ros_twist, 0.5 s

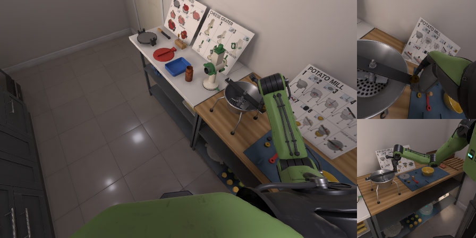R 488 -454 1073, 1 0 -100, 27 -96 0, 18, tips 14 22 124, 16 66 125, 7 44 70, -10 41 61. Base. Camera 118 -7 1633, 52 -5 -85, -10 -99 0

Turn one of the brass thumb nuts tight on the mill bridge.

twist: {linear: {x: 0.000, y: 0.000, z: 0.000}, angular: {x: 0.00, y: 0.00, z: 0.00}}
gripper: {position: 0.000}
thumb: {thumb_x: -0.016, thumb_y: 0.027, thumb_z: -0.001}
index: {index_x: 0.017, index_y: -0.026, index_z: -0.003}
middle: {middle_x: 0.000, middle_y: 0.000, middle_z: 0.000}
ring: {ring_x: 0.000, ring_y: 0.000, ring_z: 0.000}
cmd_vel: {linear: {x: 0.000, y: 0.000}, angular: {z: 0.000}}
